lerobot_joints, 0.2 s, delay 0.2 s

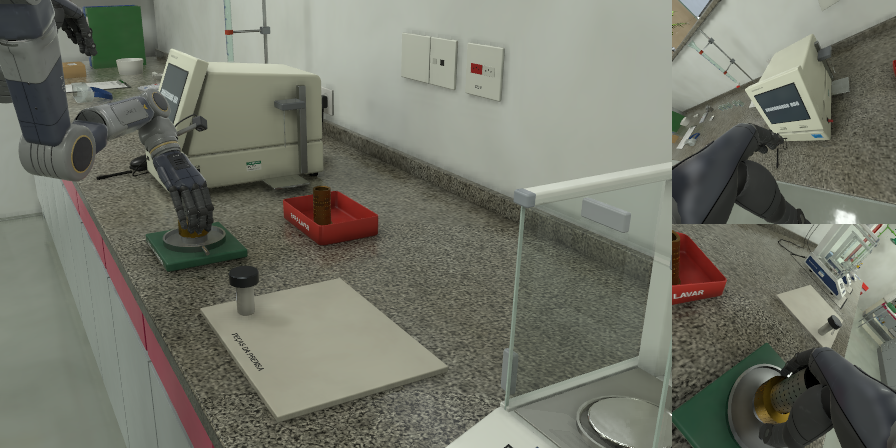R joints -27 25 13 64 -37 -108 120, 444 -195 66, 0 0 -100, -33 -95 0, 66, tips 19 7 125, 21 88 126, 3 87 126, -13 84 121, -28 88 110. L joints -54 59 57 112 -44 -98 -30, 492 142 370, 0 0 -100, -100 0 0, 96, tips 15 12 123, 21 -106 124, 4 -106 125, -13 -107 122, -28 -104 102. Torso joints 828. Base. Camera -598 -1092 550, 82 45 -35, 48 -88 -1
{"right_j1.pos": -26.8, "right_j2.pos": 24.6, "right_j3.pos": 13.3, "right_j4.pos": 63.5, "right_j5.pos": -37.2, "right_j6.pos": -107.6, "right_j7.pos": 119.5, "right_grip.pos": 68, "right_thumb_x.pos": 18.6, "right_thumb_y.pos": 6.7, "right_thumb_z.pos": 124.7, "right_index_x.pos": 21.5, "right_index_y.pos": 88.2, "right_index_z.pos": 125.5, "right_middle_x.pos": 2.6, "right_middle_y.pos": 86.5, "right_middle_z.pos": 125.7, "right_ring_x.pos": -12.5, "right_ring_y.pos": 83.8, "right_ring_z.pos": 121.4, "right_little_x.pos": -28.4, "right_little_y.pos": 87.5, "right_little_z.pos": 109.7, "left_j1.pos": -54.3, "left_j2.pos": 58.9, "left_j3.pos": 56.8, "left_j4.pos": 112.1, "left_j5.pos": -44.1, "left_j6.pos": -98.3, "left_j7.pos": -30.5, "left_grip.pos": 100, "left_thumb_x.pos": 15.1, "left_thumb_y.pos": 12.0, "left_thumb_z.pos": 123.1, "left_index_x.pos": 21.1, "left_index_y.pos": -105.7, "left_index_z.pos": 124.2, "left_middle_x.pos": 4.0, "left_middle_y.pos": -106.2, "left_middle_z.pos": 125.3, "left_ring_x.pos": -12.5, "left_ring_y.pos": -106.9, "left_ring_z.pos": 121.5, "left_little_x.pos": -28.1, "left_little_y.pos": -104.4, "left_little_z.pos": 102.2, "t1.pos": 827.5, "forward.pos": 0.0, "left.pos": 0.0, "turn_left.pos": 0.0}

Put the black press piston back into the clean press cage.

{"right_j1.pos": -26.8, "right_j2.pos": 23.0, "right_j3.pos": 11.8, "right_j4.pos": 69.9, "right_j5.pos": -38.1, "right_j6.pos": -109.6, "right_j7.pos": 113.2, "right_grip.pos": 66, "right_thumb_x.pos": 15.5, "right_thumb_y.pos": 6.9, "right_thumb_z.pos": 124.7, "right_index_x.pos": 21.5, "right_index_y.pos": 86.8, "right_index_z.pos": 125.5, "right_middle_x.pos": 3.3, "right_middle_y.pos": 86.5, "right_middle_z.pos": 125.7, "right_ring_x.pos": -12.5, "right_ring_y.pos": 87.8, "right_ring_z.pos": 121.2, "right_little_x.pos": -27.3, "right_little_y.pos": 88.7, "right_little_z.pos": 109.1, "left_j1.pos": -54.4, "left_j2.pos": 58.9, "left_j3.pos": 56.8, "left_j4.pos": 112.2, "left_j5.pos": -44.1, "left_j6.pos": -98.3, "left_j7.pos": -30.5, "left_grip.pos": 100, "left_thumb_x.pos": 15.1, "left_thumb_y.pos": 12.0, "left_thumb_z.pos": 123.1, "left_index_x.pos": 21.1, "left_index_y.pos": -105.7, "left_index_z.pos": 124.2, "left_middle_x.pos": 4.0, "left_middle_y.pos": -106.2, "left_middle_z.pos": 125.3, "left_ring_x.pos": -12.5, "left_ring_y.pos": -106.9, "left_ring_z.pos": 121.5, "left_little_x.pos": -28.1, "left_little_y.pos": -104.4, "left_little_z.pos": 102.2, "t1.pos": 827.6, "forward.pos": 0.2, "left.pos": 0.0, "turn_left.pos": 0.0}
